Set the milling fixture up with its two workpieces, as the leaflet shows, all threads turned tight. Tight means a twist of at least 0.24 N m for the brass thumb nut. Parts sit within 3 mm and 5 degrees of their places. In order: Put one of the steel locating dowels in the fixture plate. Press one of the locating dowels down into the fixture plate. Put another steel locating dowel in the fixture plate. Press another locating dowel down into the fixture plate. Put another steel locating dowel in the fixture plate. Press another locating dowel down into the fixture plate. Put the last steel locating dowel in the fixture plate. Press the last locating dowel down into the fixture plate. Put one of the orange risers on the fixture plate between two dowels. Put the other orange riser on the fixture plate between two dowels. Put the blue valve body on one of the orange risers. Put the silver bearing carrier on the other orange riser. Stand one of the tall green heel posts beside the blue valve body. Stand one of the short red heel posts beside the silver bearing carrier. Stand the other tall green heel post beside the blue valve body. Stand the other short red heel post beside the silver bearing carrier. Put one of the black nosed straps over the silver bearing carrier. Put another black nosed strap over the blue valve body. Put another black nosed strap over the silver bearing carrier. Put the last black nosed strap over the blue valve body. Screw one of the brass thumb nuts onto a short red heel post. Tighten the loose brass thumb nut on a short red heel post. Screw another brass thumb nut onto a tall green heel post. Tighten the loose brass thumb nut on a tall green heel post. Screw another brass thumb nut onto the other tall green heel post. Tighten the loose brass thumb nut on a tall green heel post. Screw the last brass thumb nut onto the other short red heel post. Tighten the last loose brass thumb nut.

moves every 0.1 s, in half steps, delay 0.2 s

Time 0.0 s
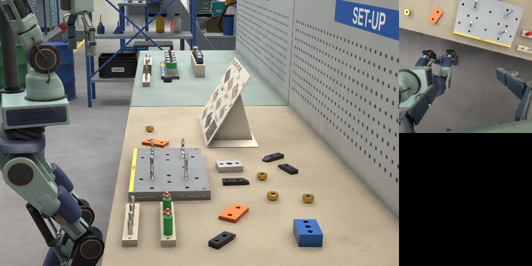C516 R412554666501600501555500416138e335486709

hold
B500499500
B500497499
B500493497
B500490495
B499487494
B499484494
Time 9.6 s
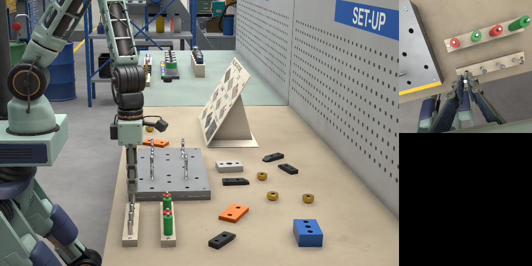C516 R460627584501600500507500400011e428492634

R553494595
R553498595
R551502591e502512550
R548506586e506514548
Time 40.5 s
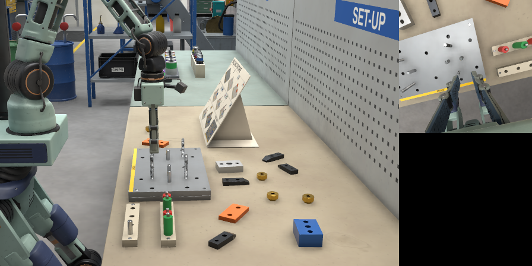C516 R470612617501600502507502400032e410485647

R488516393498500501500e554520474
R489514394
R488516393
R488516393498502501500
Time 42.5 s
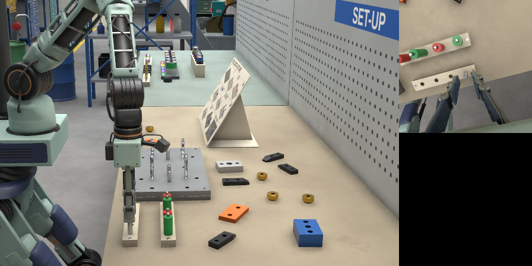C516 R462630546500600500507500400032e441505611

R498514501
hold
hold
R502498499500498500468
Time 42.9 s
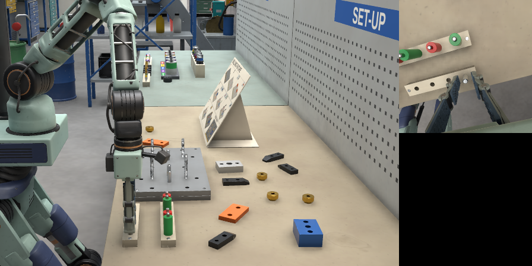C516 R461636546500600500507500400032e443507609

hold
R500500500
hold
hold
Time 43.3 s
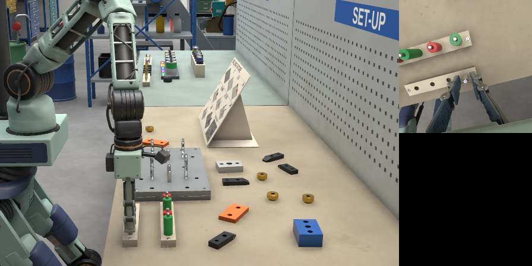C516 R462636546500600500508500400022e443507609

hold
hold
hold
R500476500e494490514
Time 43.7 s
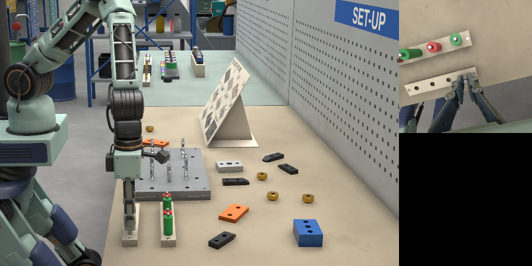C516 R462636546500600500508500400010e443507609

R501452506e485478525
R502444528e478468537
R504450549e473462549
R507460574e469462560
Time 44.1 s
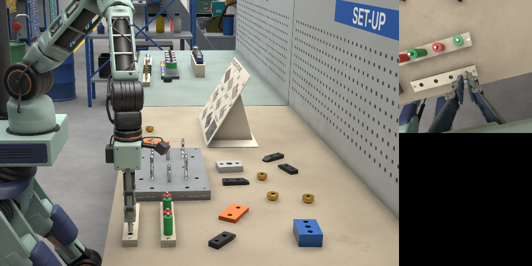C516 R462629547500600500508500400010e442505612

R511468592e463462567
R510472599e459464567
R510474599e455468562
R510474599e450470558
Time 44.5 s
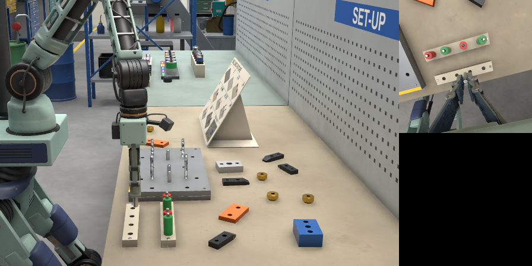C516 R464621564500600499508499400010e434496624

R510474599e449472551
R510474599e446474544
R510474599e445476538
R510474598e446480531
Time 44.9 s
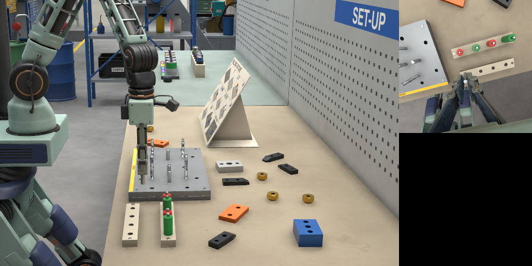C516 R466615586500600499507499400010e423489637

R510474599
R510474599
R510474599
R510480602500502500500
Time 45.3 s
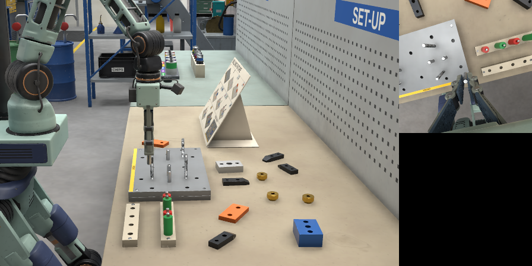C516 R468609608500600499508499400010e411485644

R511488601e475496521
R513502600e491504531
R511514601e502508537
R510520599e507512541
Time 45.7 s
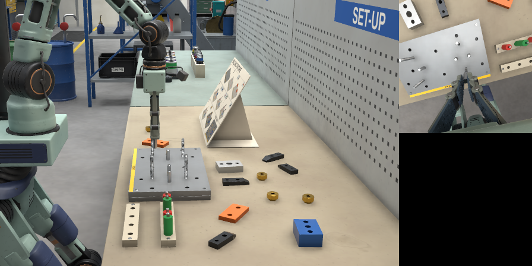C516 R471605631500600499507499400010e402483648

R511522601e508514547
R511522601e508518549
R511522601e507520552
R512524599e509524551
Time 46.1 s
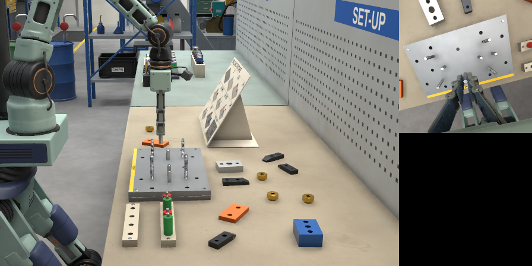C516 R473610653500600499507499400010e404485658

R511530595e512526552
R509542582e516530552
R507554565e521534548
R506556539e524530535
